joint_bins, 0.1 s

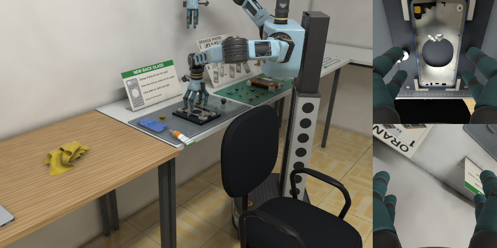R joints 141 38 -125 75 126 -101 -62, 502 -270 366, 0 0 -100, 0 100 0, 112, tips 19 -66 131, 19 66 131, -19 66 131, -19 -66 131. L joints 103 49 -118 112 -88 70 -66, 436 190 59, 0 0 -100, -60 -80 0, 81, tips 19 48 131, 19 -49 131, -19 -48 131, -19 48 131. Torso joints 662. Base. Camera 301 1733 685, 11 -90 -43, -99 -12 0

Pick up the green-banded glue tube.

128 128 128 128 128 128 128 255 128 128 128 128 128 128 128 128 128 128 128 128 133 137 124 127 129 128 118 165 128 128 128 128 128 128 128 128 128 128 128 128 128 128 128 128
